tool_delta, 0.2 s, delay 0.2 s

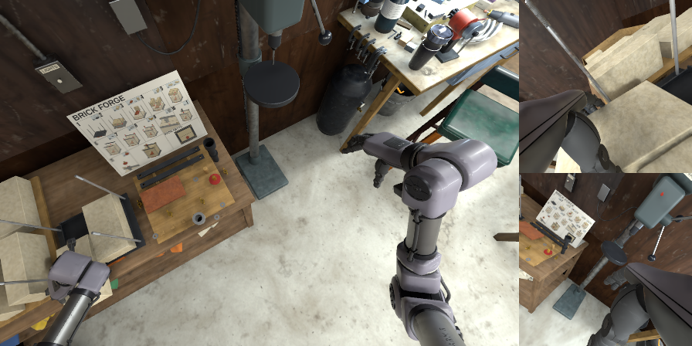R 270 542 234, 0 100 0, -50 0 86, 96, tips 15 -12 123, 26 105 124, 5 106 125, -16 106 122, -40 102 103. L -610 843 -44, -4 100 4, 87 2 49, 96, tips 15 10 123, 27 -114 120, 5 -114 120, -17 -113 119, -40 -102 103. Base. Head 0 68. Camera 934, 0 93 37, 100 0 0

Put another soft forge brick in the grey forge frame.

R500500500t500500500i500500500m500500500r500500500l500500500 L502502498504504498498t501463502i502517505m500505501r497513504l500500500 B500500500
